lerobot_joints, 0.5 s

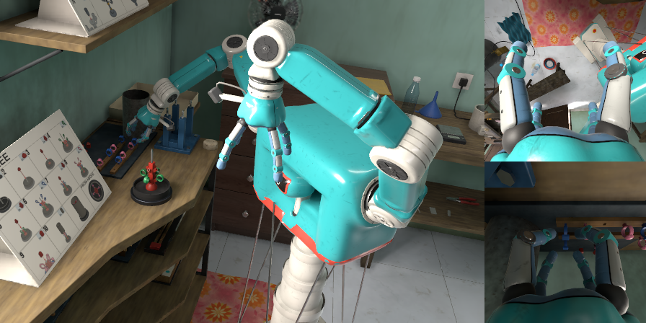R joints 73 125 -94 119 72 -46 19, 338 -640 887, 38 -33 -87, 93 12 36, 42, tips 0 -28 123, 28 0 123, 0 28 123, -28 0 123. L joints 140 57 -92 70 -47 115 -41, 413 204 1260, 0 0 -100, 0 -100 0, 126, tips 0 73 123, 73 0 123, 0 -73 123, -73 0 123. Torso joints 353. Base. Camera 864 817 1679, -49 -72 -49, -85 51 10
{"right_j1.pos": 73.5, "right_j2.pos": 125.2, "right_j3.pos": -94.3, "right_j4.pos": 118.9, "right_j5.pos": 72.5, "right_j6.pos": -46.1, "right_j7.pos": 19.4, "right_grip.pos": 33, "right_thumb_x.pos": 0.0, "right_thumb_y.pos": -27.6, "right_thumb_z.pos": 123.3, "right_index_x.pos": 27.7, "right_index_y.pos": 0.0, "right_index_z.pos": 123.0, "right_middle_x.pos": 0.0, "right_middle_y.pos": 27.6, "right_middle_z.pos": 123.2, "right_ring_x.pos": -27.5, "right_ring_y.pos": 0.0, "right_ring_z.pos": 123.2, "left_j1.pos": 140.3, "left_j2.pos": 56.5, "left_j3.pos": -91.6, "left_j4.pos": 70.4, "left_j5.pos": -46.9, "left_j6.pos": 115.0, "left_j7.pos": -41.1, "left_grip.pos": 100, "left_thumb_x.pos": 0.0, "left_thumb_y.pos": 72.7, "left_thumb_z.pos": 123.1, "left_index_x.pos": 72.8, "left_index_y.pos": 0.0, "left_index_z.pos": 123.1, "left_middle_x.pos": 0.0, "left_middle_y.pos": -72.8, "left_middle_z.pos": 123.1, "left_ring_x.pos": -72.8, "left_ring_y.pos": 0.0, "left_ring_z.pos": 123.1, "t1.pos": 353.3, "forward.pos": 0.0, "left.pos": 0.0, "turn_left.pos": 0.0}

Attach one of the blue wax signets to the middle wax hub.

{"right_j1.pos": 71.9, "right_j2.pos": 121.8, "right_j3.pos": -96.2, "right_j4.pos": 116.0, "right_j5.pos": 70.1, "right_j6.pos": -43.0, "right_j7.pos": 21.4, "right_grip.pos": 18, "right_thumb_x.pos": 0.0, "right_thumb_y.pos": -17.4, "right_thumb_z.pos": 123.4, "right_index_x.pos": 18.6, "right_index_y.pos": 0.0, "right_index_z.pos": 123.0, "right_middle_x.pos": 0.0, "right_middle_y.pos": 18.4, "right_middle_z.pos": 123.2, "right_ring_x.pos": -18.3, "right_ring_y.pos": 0.0, "right_ring_z.pos": 123.2, "left_j1.pos": 140.3, "left_j2.pos": 56.5, "left_j3.pos": -91.6, "left_j4.pos": 70.4, "left_j5.pos": -46.9, "left_j6.pos": 115.0, "left_j7.pos": -41.1, "left_grip.pos": 100, "left_thumb_x.pos": 0.0, "left_thumb_y.pos": 72.7, "left_thumb_z.pos": 123.1, "left_index_x.pos": 72.8, "left_index_y.pos": 0.0, "left_index_z.pos": 123.1, "left_middle_x.pos": 0.0, "left_middle_y.pos": -72.8, "left_middle_z.pos": 123.1, "left_ring_x.pos": -72.8, "left_ring_y.pos": 0.0, "left_ring_z.pos": 123.1, "t1.pos": 353.3, "forward.pos": 0.0, "left.pos": 0.0, "turn_left.pos": 0.0}
